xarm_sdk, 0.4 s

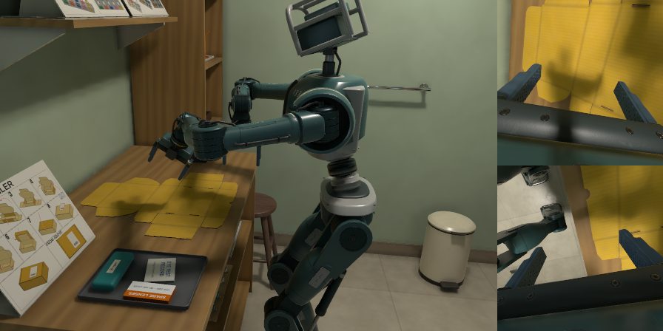R 305 -55 144, -1 -1 -100, 100 1 -1, 110. L 555 32 137, 48 -26 -84, -87 0 -50, 110. Base. Camera 112 1383 649, 11 -94 -34, -99 -12 2
right.set_servo_cartesian([305.2, -55.3, 144.2, -179.4, 0.4, 90.7])
right.set_gripper_position(850)
left.set_servo_cartesian([554.5, 32.4, 136.8, -149.3, -13.0, -97.8])
left.set_gripper_position(850)
base.move(0.0, 0.0, 0.0)

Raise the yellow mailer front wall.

right.set_servo_cartesian([305.8, -55.6, 135.8, -179.4, 0.4, 90.7])
right.set_gripper_position(541)
left.set_servo_cartesian([553.8, 32.4, 125.7, -153.5, -13.5, -96.9])
left.set_gripper_position(695)
base.move(0.3, -0.1, 0.0)
